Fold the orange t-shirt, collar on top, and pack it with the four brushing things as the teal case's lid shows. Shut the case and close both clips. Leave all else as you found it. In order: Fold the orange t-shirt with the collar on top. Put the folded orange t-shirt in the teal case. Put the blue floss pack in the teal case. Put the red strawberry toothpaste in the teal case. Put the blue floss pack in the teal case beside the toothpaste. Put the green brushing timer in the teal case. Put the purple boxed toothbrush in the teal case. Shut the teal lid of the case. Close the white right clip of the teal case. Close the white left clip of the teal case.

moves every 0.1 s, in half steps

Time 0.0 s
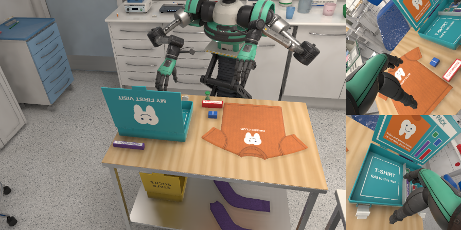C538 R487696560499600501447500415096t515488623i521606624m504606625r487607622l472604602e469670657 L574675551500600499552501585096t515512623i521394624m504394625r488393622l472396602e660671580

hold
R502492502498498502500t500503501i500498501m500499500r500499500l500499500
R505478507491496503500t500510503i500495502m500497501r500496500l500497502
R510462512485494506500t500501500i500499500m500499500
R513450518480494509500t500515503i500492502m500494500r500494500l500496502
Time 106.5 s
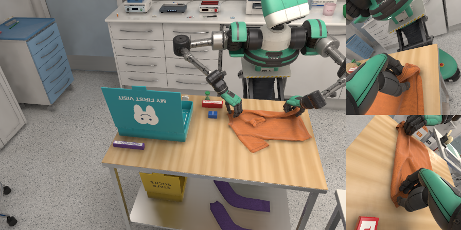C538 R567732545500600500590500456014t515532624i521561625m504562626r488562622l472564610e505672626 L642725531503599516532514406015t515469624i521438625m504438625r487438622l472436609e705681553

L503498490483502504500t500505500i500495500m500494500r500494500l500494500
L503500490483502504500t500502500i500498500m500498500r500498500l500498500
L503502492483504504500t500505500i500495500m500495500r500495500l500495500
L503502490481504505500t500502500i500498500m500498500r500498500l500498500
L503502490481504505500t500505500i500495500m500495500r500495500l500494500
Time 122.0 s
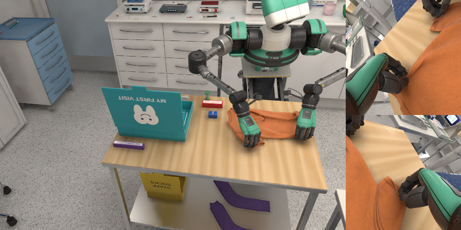C538 R578732488500600500542500409000t515546621i521554624m504555624r488553622l472555610e524676581 L634731495500600500540501592000t516457622i521442625m504444624r487447622l473445609e718668557

R500492502i500495499l500499500 L502502502500500500500
R501486504500502500500t501505498i500494498m500498500r500499500l500499500 L502500502t500493498
R501480508498502502500r500499500 L501496504498502500500i500508498l500501500
R503476509496502501500l500499500 L501494504t500493497m500503499
R502472510t501506498r500499500 L499490504496502501500t500492497r500501500
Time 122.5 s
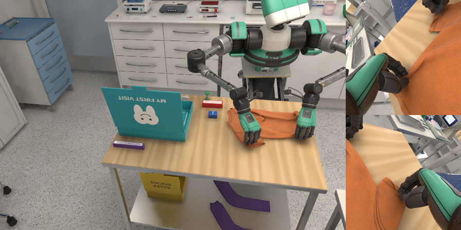C538 R578728489499600498540498409000t515546621i521554625m504554624r488551622l472553610e523675583 L634730495500600499541501591000t517457623i522443625m504444625r487447622l473446609e719667557

R502472510498502500500 L500490502i499509497l500501500
R502472510498502500500t500493503i500499501m500500501r500498500l500497500 L500488502496500501500i499508497
R502474510496502501500t500496503i500497501m500497501r500496500l500496500e493484507 L501490504
R503474509t500498503i500496500 L501490504498502500500m500503499
R503478509498502502500t501499500i500497499m500499500r500501500l501502499 L502492502498502500500
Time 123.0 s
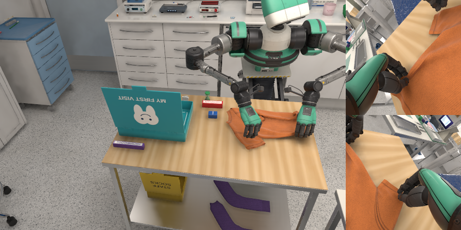C538 R578722491499600496539496408000t514541625i521552626m504551625r488548622l472549610e521672585 L634728496499600496541504591000t516457623i521443625m504445625r487448622l473447609e720667558

R501482506t501507498i499494498m500498499 L500494502
R501490504t501508497i499494498m500497499r500503500l500503500 Lr500501500
R500494502t501506498i499495498m500498499 L500498502
Rt501504499i500496499m500499500
Rt501503499
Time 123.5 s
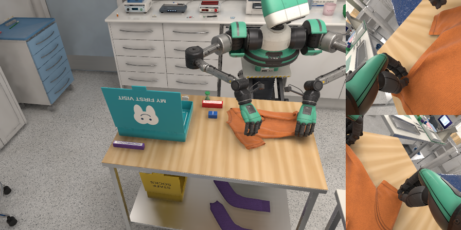C538 R579720492499600495539496408000t514542624i521552626m504551625r488551622l472553609e520671585 L634727496499600495542505591000t516457623i521443625m504445625r487449622l473447609e721667558

R496502499502502500500t501501499i500499499m500502500r500503500l500502500 L500500500
R490502497504504499500t501500500i500500499r500502500
R487504494507504497500t501493500i500507499m500508500r500508500l500507500
R487504494507504497500t501497501i500503500m500503501r500503500l500503500
R487506494t500493500i500508500m500507500r500507500l500506500
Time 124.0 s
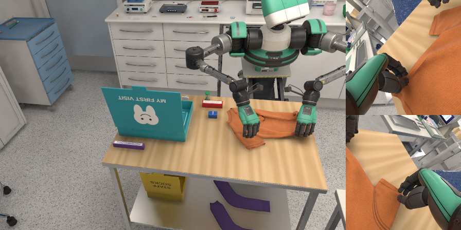C538 R576721491500600499536499407003t515537624i521556625m504556626r488557622l472558609e521671585 L634727496499600495542505591000t516457623i521443625m504445625r487449622l473447609e721667558

R491508495502504500500t500490500i500511500m500510500r500510500l500507500
R491512495t500485500i500515500m500514500r500511500l500513500
R493516495t500487500i500512500m500513500r500510500l500511500
R493520495r500508500l500510500
R494524497500502500500
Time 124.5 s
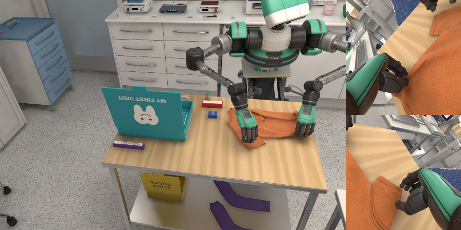C538 R574725490500600500534500406035t515522624i521571625m504572625r488571622l472573609e521673584 L634727496499600495542505591000t516457623i521443625m504445625r487449622l473447609e721667558

R496524497
R498522500
R500520500
R500520500
R500520500
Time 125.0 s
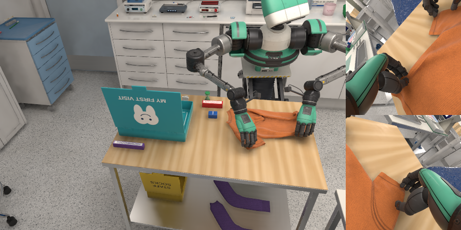C538 R574730489500600500534500406036t515521624i521572625m504573625r488573622l472575609e521675584 L634727496499600495542505591000t516457623i521443625m504445625r487449622l473447609e721667558

R500518500
R502512500
R502506500
hold
R500500502
hold
R500500502t501503500i500499500r500496500l500497500
